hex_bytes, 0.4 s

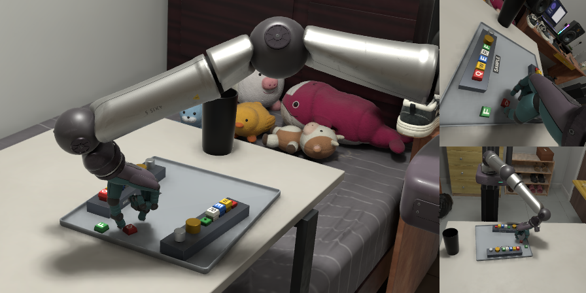R -133 641 1087, 0 100 -1, 75 0 66, 17, tips 15 24 124, 15 70 125, 7 43 74, -10 40 66, -21 39 60. Base. Camera 675, 2 41 91, 100 -5 0

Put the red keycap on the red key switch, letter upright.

8077FA8287F980B82BD0E800800800800800800800800800800800800800800800800800800
